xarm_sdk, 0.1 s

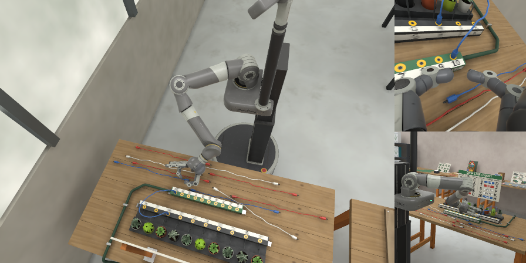R 330 593 104, 57 62 -54, 82 -48 31, 22, tips 0 -24 158, 30 124 157, 0 22 160, -30 125 157. Base. Camera -3 1033 1547, 19 -47 -86, -97 -23 -9
arm.set_servo_cartesian([329.7, 592.7, 104.4, 149.9, -51.8, 84.1])
arm.set_gripper_position(121)
arm.move_thumb(0.0, -23.5, 157.6)
arm.move_index(30.3, 124.3, 156.9)
arm.move_middle(0.0, 21.5, 160.0)
arm.move_ring(-30.3, 124.8, 156.9)
base.move(0.0, 0.0, 0.0)

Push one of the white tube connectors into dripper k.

arm.set_servo_cartesian([321.8, 567.0, 100.5, 152.3, -38.5, 86.7])
arm.set_gripper_position(113)
arm.move_thumb(0.0, -23.4, 157.6)
arm.move_index(30.3, 124.3, 156.8)
arm.move_middle(0.0, 21.4, 160.0)
arm.move_ring(-30.3, 124.5, 157.1)
base.move(0.3, 0.0, 0.0)
